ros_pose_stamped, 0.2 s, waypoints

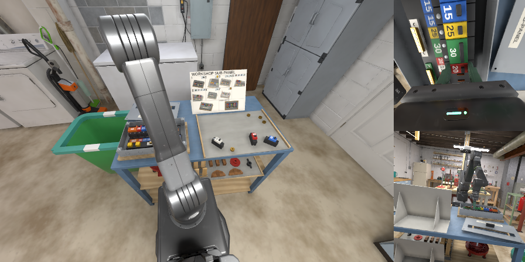R 512 77 86, 0 0 -100, 100 -6 0, 39. Camera -93 -14 668, 66 -12 -74, -18 -98 0
pose: {position: {x: 0.5124, y: 0.0772, z: 0.0859}, orientation: {x: -0.726, y: -0.687, z: 0.001, w: 0.002}}
gripper: {position: 0.0393}

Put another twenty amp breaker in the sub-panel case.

pose: {position: {x: 0.5117, y: 0.0773, z: 0.0742}, orientation: {x: -0.727, y: -0.687, z: 0.002, w: 0.001}}
gripper: {position: 0.0012}
